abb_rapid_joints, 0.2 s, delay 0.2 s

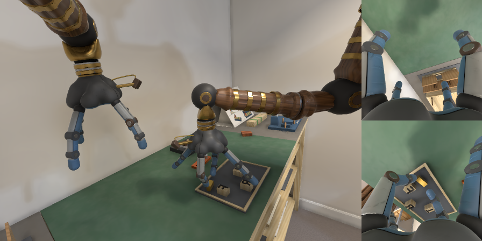R joints -3 9 -26 94 4 -101 118, 553 -21 53, 0 0 -100, 1 -100 0, 45, tips 0 -33 179, 143 0 160, 0 32 178, -146 0 158. L joints 40 69 -91 84 71 -82 55, 760 194 248, 4 -8 -100, -98 -18 -2, 195, tips 0 110 179, 110 0 179, 0 -110 179, -110 0 179. Torso joints 606. Base. Camera 343 473 401, 51 -83 -25, -86 -50 -10
T_ROB_R: MoveAbsJ [-2.6,8.7,-25.5,93.5,3.8,-101.2,118.2], vmax, fine, tool0;
T_ROB_R: g_MoveTo 45.2;
T_ROB_R: Set_thumb [0.0,-32.5,179.0];
T_ROB_R: Set_index [143.3,0.0,160.0];
T_ROB_R: Set_middle [0.3,32.3,178.4];
T_ROB_R: Set_ring [-145.8,0.0,157.7];
T_ROB_L: MoveAbsJ [40.2,68.9,-91.3,84.3,70.6,-81.8,55.3], vmax, fine, tool0;
T_ROB_L: g_MoveTo 195.4;
T_ROB_L: Set_thumb [0.0,109.8,178.8];
T_ROB_L: Set_index [109.8,0.0,178.8];
T_ROB_L: Set_middle [0.0,-109.8,178.8];
T_ROB_L: Set_ring [-109.8,0.0,178.8];
Set_torso [606.1];
Set_base [0.0,0.0,0.0];

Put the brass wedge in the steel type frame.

T_ROB_R: MoveAbsJ [-2.6,8.5,-25.5,92.0,3.7,-99.5,117.3], vmax, fine, tool0;
T_ROB_R: g_MoveTo 44.3;
T_ROB_R: Set_thumb [0.0,-31.0,179.1];
T_ROB_R: Set_index [147.0,0.0,156.5];
T_ROB_R: Set_middle [0.3,31.9,178.4];
T_ROB_R: Set_ring [-145.6,0.0,157.7];
Set_base [0.1,-0.1,0.0];
